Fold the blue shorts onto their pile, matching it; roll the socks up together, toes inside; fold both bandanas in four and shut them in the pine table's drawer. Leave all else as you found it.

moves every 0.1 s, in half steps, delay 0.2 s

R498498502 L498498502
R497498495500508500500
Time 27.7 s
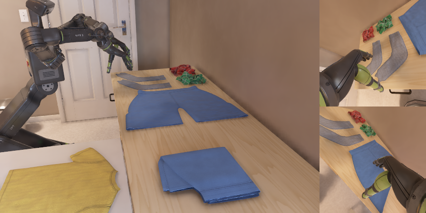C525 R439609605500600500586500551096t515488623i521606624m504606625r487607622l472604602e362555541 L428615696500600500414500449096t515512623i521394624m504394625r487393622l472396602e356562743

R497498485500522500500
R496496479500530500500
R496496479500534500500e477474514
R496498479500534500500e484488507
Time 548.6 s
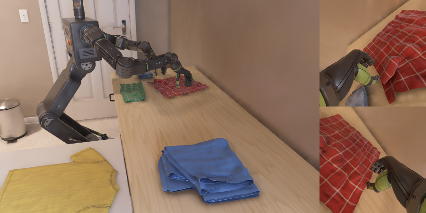C525 R529651652501600502580498560042t515518625i521575625m504575626r487576622l472578609e450602589 L494648713502600501410502457042t515482624i521425625m504424625r487424622l472422609e420603760

R524512521498512500500 L519510508500482500500e511486466
Le503494486
hold
hold
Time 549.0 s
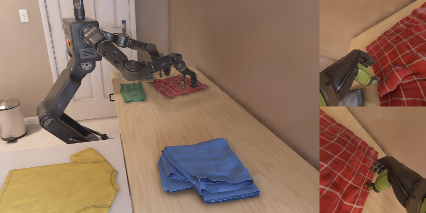C525 R537655658500600500587500549042t515518625i521575625m504575626r487576622l472578609e455608600 L501651715500600501420500440042t515482624i521425625m504424625r487424622l472422609e424598752

hold
hold
L500500502
hold
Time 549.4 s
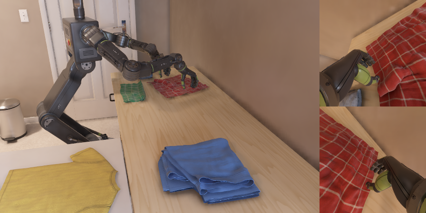C525 R537655658500600500587500549042t515518625i521575625m504575626r487576622l472578609e455608600 L501651715500600501420500440042t515482624i521425625m504424625r487424622l472422609e424598752

L498498502
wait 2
R498504500 L496506499
R498512500500498498500 L496514499
R498518500 L495518497498500498500
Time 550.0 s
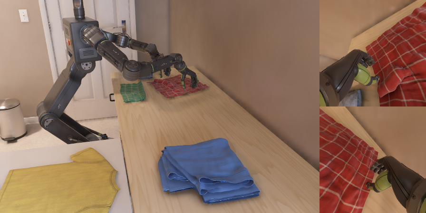C525 R537655658500600500587500549042t515518625i521575625m504575626r487576622l472578609e455608600 L501652715500600501420500440042t515482624i521425625m504424625r487424622l472422609e424598752

R498518498 L495518497
R498516500500498500500 L496518499
R498514500 L496516499
R498508500 L496508499
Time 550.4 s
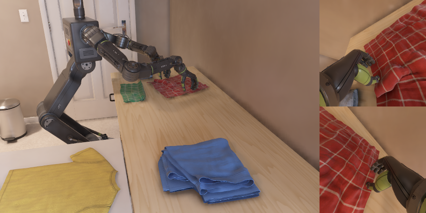C525 R537659658501600500587499550042t515518625i521575625m504575626r487576622l472578609e455610600 L501656715501600500420501440042t515482624i521425625m504424625r487424622l472422609e423601751

hold
hold
hold
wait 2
R497496504
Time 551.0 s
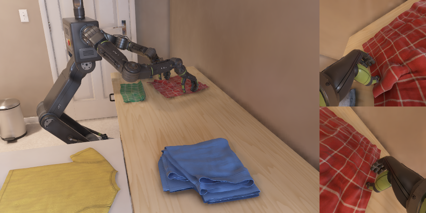C525 R537661658501600500586499550042t515518625i521575625m504575626r487576622l472578609e455610600 L501658714501600500420501440042t515482624i521425625m504424625r487424622l472422609e423602751

L498496502
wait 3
R498498502 L498500502
R498502502 L498502502
R498504502 L496504499
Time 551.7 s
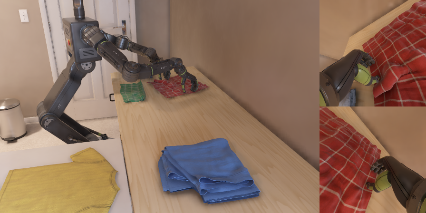C525 R537661658501600500586499550042t515518625i521575625m504575626r487576622l472578609e455610601 L501658714501600500420501440042t515482624i521425625m504424625r487424622l472422609e423602751

R496504499 L496504499
R496504499 L498504500
R496506499 L498506502
hold
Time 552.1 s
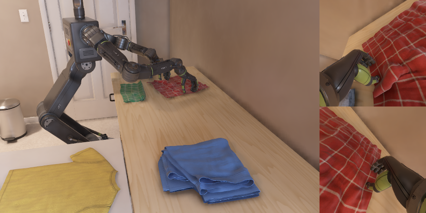C525 R537662658501600501586499550042t515518625i521575625m504575626r487576622l472578609e455610601 L501659714501600500420501440042t515482624i521425625m504424625r487424622l472422609e422602751

R498506502 L498506502
Lm501500500
Lt501500500
R498508500
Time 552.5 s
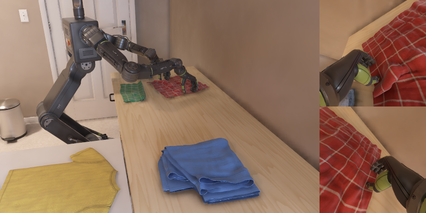C525 R537662658501600501586499550042t515519624i521575625m504575626r487576622l472578609e455611601 L501659714501600500420501440042t515482624i521425625m504424625r487424622l472422609e422602750

hold
Li500499500
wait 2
R494508499t500505500i500496500m500494500r500495500l500496500 L496506499500498500500t501495500i500504500m500505500r500505500l500505500
R492508498500500502500 L494506499t500495500
R493506496t500505500i500496500m500494500r500495500l500496500 L492506498i500504500r500505500l500505500
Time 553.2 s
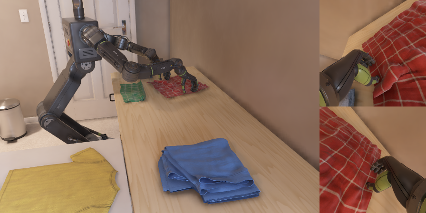C525 R537662658501600500586499550041t515518624i521574625m504574626r487575622l472577609e455611601 L501659714501600500420501440041t514482624i521425625m505425625r487425622l472423609e422602750

R493506496t500505500i500496500m500494500r500495500l500496500 L492506498t501495500i500504500m499505500r500505500l500505500
R493506496t500505500i500496500m500495500r500495500l500495500 L492504498i500504500r500505500l500505500
R491506496t500505500i500496500m500495500r500495500l500495500 L492506498t501496500i500504500m500505500r500506500l500505500
R491506496t500505500i500496500m500495500r500495500l500494500 L492506498t501496500i500504500m500505500r500506500l500505500
